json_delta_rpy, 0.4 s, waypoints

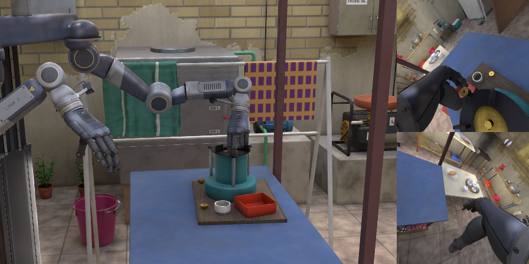R 463 -204 331, 0 0 -100, 100 0 0, 96, tips 15 -12 123, 21 106 124, 4 106 125, -13 107 122, -28 104 102. L 548 423 202, 0 0 -100, -30 95 0, 21, tips 14 -24 125, 24 -60 126, 6 -60 126, -10 -40 66, -21 -39 60. Base. Camera 1269 -1162 735, -46 85 -26, 88 48 -1

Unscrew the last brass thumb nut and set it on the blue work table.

{"right": {"position": {"x": -0.6, "y": 0.0, "z": 0.2}}, "left": {"position": {"x": -0.3, "y": 0.7, "z": -0.7}, "rotation": {"roll": 0.1, "pitch": 0.0, "yaw": 42.4}, "grip": 0.03, "thumb": {"thumb_x": 1.4, "thumb_y": -14.1, "thumb_z": -3.2}, "index": {"index_x": -0.8, "index_y": 8.5, "index_z": -2.7}, "middle": {"middle_x": 0.0, "middle_y": 5.3, "middle_z": -3.1}, "ring": {"ring_x": 0.0, "ring_y": 0.0, "ring_z": -3.0}, "little": {"little_x": 0.5, "little_y": 0.0, "little_z": -3.1}}, "base": {"forward": 0.1, "left": 0.2, "turn_left": 0.1}}
